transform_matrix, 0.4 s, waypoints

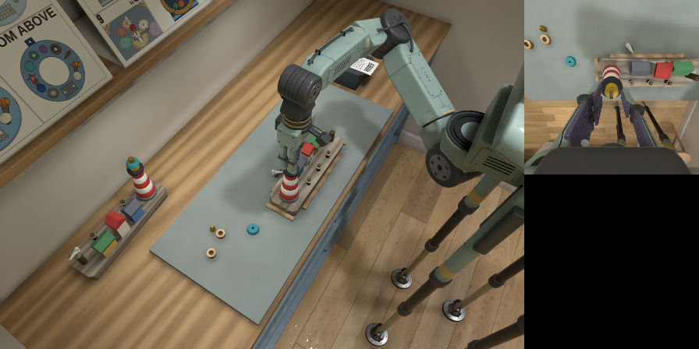R 575 203 210, 0 0 -100, -1 -100 0, 32. Base. Camera 320 730 977, 32 -48 -82, -84 -54 -1
matrix: 1.000 -0.009 -0.001 0.575 -0.009 -1.000 0.001 0.203 -0.001 -0.001 -1.000 0.210; gripper: 0.032
base: 0.000 0.000 0.000

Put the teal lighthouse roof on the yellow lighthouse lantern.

matrix: 0.981 -0.193 0.002 0.587 -0.193 -0.981 0.000 0.252 0.002 0.000 -1.000 0.244; gripper: 0.050
